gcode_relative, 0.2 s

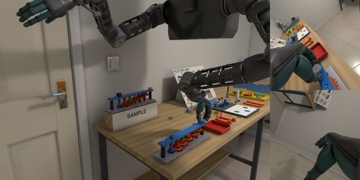R 744 -135 534, 53 -72 -44, 75 64 -15, 96, tips 15 -12 123, 21 106 124, 4 106 125, -13 107 122. L 122 127 93, 0 0 -100, 100 -9 0, 32, tips 16 -23 124, 23 -70 125, 6 -70 125, -10 -40 64. Base. Camera 923 579 451, -62 -75 -23, -77 64 -2

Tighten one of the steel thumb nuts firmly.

T2 G91 G1 X-0.3 Y0.1 Z2.2 A0.0 B0.0 C1.5 S33.3
T2 M100 (middle) 0.0 -1.3 0.0
